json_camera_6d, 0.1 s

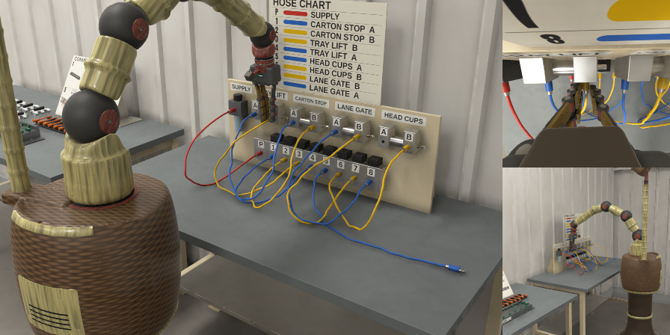R 60 -174 1923, 9 89 46, 79 22 -57, 16. Base. Camera 805, -2 -92 -38
{"arm": {"position": [0.060, -0.174, 1.923], "rotation": [0.604, -0.412, 0.682, 0.792, 0.217, -0.570], "gripper": 0.016}, "base": [0.000, 0.000, 0.000]}

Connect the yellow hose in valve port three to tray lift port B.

{"arm": {"position": [0.059, -0.175, 1.921], "rotation": [0.604, -0.410, 0.683, 0.792, 0.217, -0.570], "gripper": 0.025}, "base": [0.000, 0.000, 0.000]}
